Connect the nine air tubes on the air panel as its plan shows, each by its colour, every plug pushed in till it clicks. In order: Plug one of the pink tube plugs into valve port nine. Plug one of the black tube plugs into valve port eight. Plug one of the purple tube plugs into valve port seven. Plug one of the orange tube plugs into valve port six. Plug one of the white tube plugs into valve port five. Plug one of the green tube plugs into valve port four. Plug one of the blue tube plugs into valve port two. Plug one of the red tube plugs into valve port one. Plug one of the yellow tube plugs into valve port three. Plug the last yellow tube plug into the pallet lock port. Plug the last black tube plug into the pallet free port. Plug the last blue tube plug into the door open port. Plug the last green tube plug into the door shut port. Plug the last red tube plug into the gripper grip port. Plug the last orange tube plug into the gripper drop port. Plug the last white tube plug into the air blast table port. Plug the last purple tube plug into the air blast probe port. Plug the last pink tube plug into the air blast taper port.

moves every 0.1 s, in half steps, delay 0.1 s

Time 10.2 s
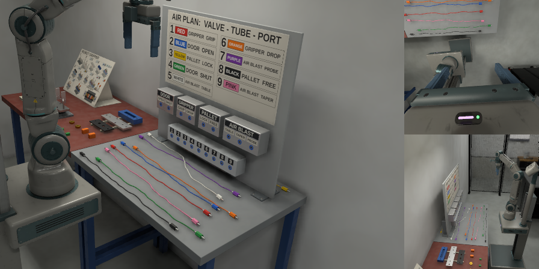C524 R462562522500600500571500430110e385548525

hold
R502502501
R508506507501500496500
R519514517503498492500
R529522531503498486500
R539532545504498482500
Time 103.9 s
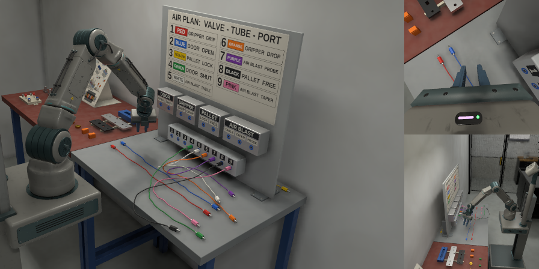C524 R443685667485587548596500529026e408572592

R439524534500460500500
R439530534502460501500
R439538534502464501500
R445546531500474500500e493540538
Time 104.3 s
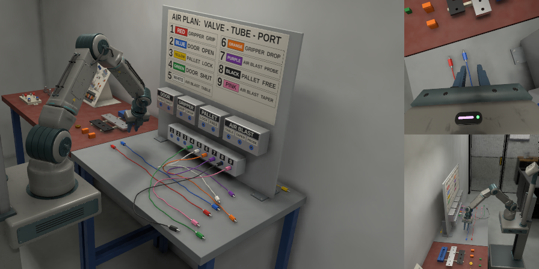C524 R430690674473587542583500555026e408578598

R452548528500484500500e489538537
R468540519
R483528511
R492516504500500500500
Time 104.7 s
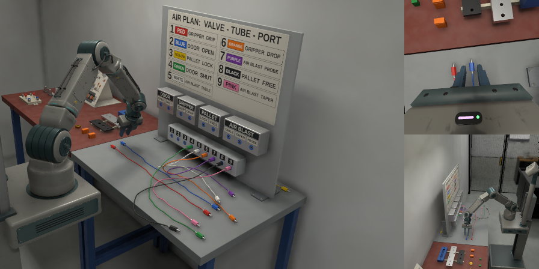C524 R421699680467587537575500566026e407585604

hold
hold
hold
hold
hold
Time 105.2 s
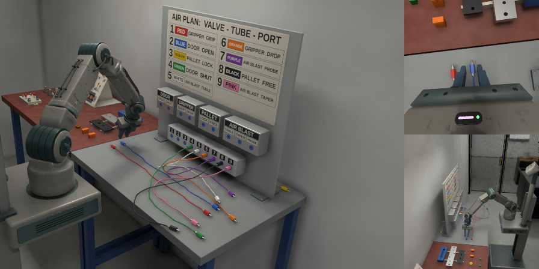C524 R420701681467587537575500566026e407586605

R502510501
R502522501
R502534501
R502538501
R503534499
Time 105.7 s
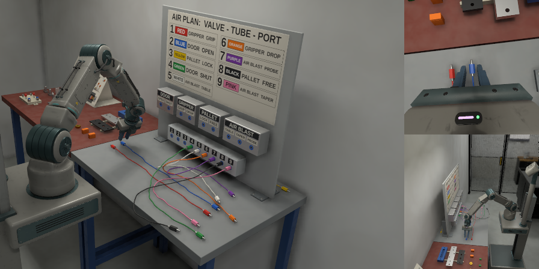C524 R420705681467587537575500566026e408589607

R502526501
R500514500
R500510500
R500506500
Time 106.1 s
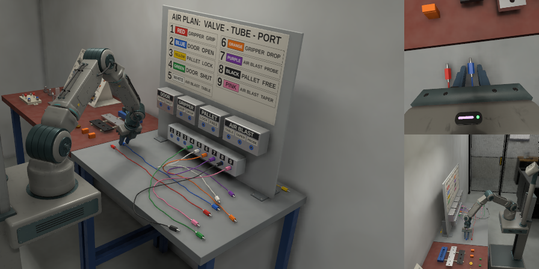C524 R420710681467587537575500566026e410592609

R500506500
hold
hold
hold
R500504500500500500475
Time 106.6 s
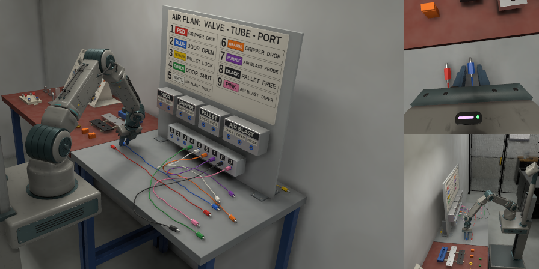C524 R420711681467587538575500566026e411592609

hold
R499502497
hold
hold
hold
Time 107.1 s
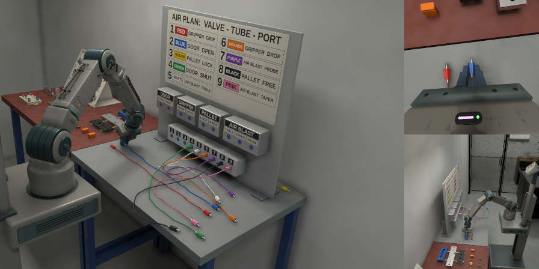C524 R420711681467586538575500566015e411592609

R500486494
R500468489500502500500
R505440480500506500500e480452472
R510424472500512500500e476440460
R518424468500524500500
